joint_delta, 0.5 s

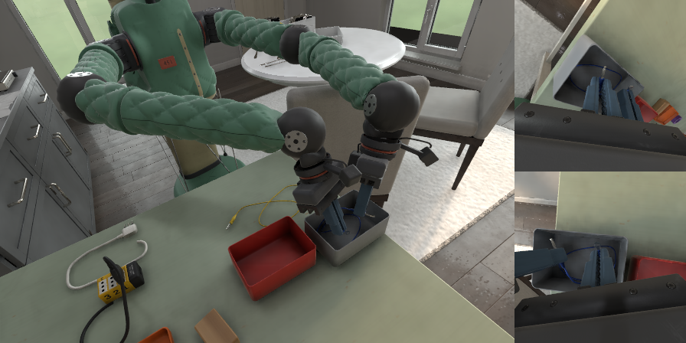R joints 96 16 -103 56 -93 63 -153, 1113 -98 869, 42 8 -90, 24 -97 3, 3. L joints 89 6 -82 32 99 -77 49, 1112 -31 874, 11 -34 -93, 39 -85 36, 7. Torso joints 511. Camera 1326 -373 1309, -68 37 -64, 56 82 -13

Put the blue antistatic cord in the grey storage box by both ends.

R483499485499495475507497 L492498453495538531488493 T499
